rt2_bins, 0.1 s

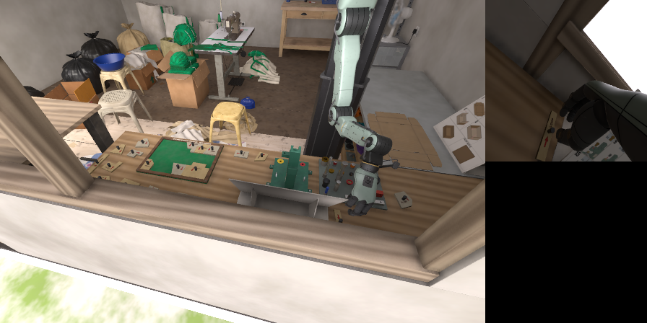R 597 331 121, 5 -15 -99, 94 33 0, 25, tips 19 34 148, 31 78 150, 8 78 150, -13 48 80. Base. Camera 1260 282 886, -56 -43 -70, -59 81 -2

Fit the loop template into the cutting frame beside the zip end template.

0 131 127 118 126 129 135 200 128 128 128 128 128 128 128 128 128 128 128 128 128 128 128
